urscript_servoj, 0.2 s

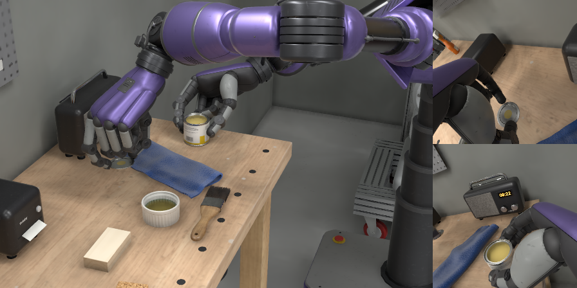R joints 56 -2 -76 101 7 -66 117, 635 387 45, 6 81 -59, 100 -7 0, 63, tips 26 36 218, 41 124 219, 11 126 219, -18 75 98, -39 73 89. L joints -41 115 36 110 66 -79 104, 715 695 81, -2 -2 -100, -49 -87 2, 31, tips 28 -43 202, 27 -121 204, 11 -79 109, -18 -76 98, -39 -73 89. Torso joints 415. Camera -31 2022 940, 31 -82 -48, -94 -35 0
servoj([0.9786, -0.0320, -1.3202, 1.7662, 0.1202, -1.1580, 2.0373]) # right
rq_move(160) # right
set_thumb([0.026, 0.036, 0.218]) # right
set_index([0.041, 0.124, 0.219]) # right
set_middle([0.011, 0.126, 0.219]) # right
set_ring([-0.018, 0.075, 0.098]) # right
set_little([-0.039, 0.073, 0.089]) # right
servoj([-0.7093, 2.0003, 0.6218, 1.9166, 1.1555, -1.3859, 1.8087]) # left
rq_move(209) # left
set_thumb([0.028, -0.043, 0.202]) # left
set_index([0.027, -0.121, 0.204]) # left
set_middle([0.011, -0.079, 0.109]) # left
set_ring([-0.018, -0.076, 0.098]) # left
set_little([-0.039, -0.073, 0.089]) # left
set_torso([0.415])

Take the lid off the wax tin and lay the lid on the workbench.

servoj([0.9783, -0.0315, -1.3193, 1.7659, 0.1220, -1.1565, 2.0375]) # right
rq_move(183) # right
set_thumb([0.029, 0.077, 0.207]) # right
set_index([0.039, 0.104, 0.215]) # right
set_middle([0.010, 0.105, 0.213]) # right
set_ring([-0.018, 0.075, 0.097]) # right
set_little([-0.038, 0.073, 0.089]) # right
servoj([-0.7521, 1.9960, 0.5953, 1.9114, 1.0876, -1.3402, 1.8568]) # left
rq_move(232) # left
set_thumb([0.028, -0.054, 0.199]) # left
set_index([0.029, -0.111, 0.201]) # left
set_middle([0.011, -0.079, 0.110]) # left
set_little([-0.038, -0.073, 0.089]) # left
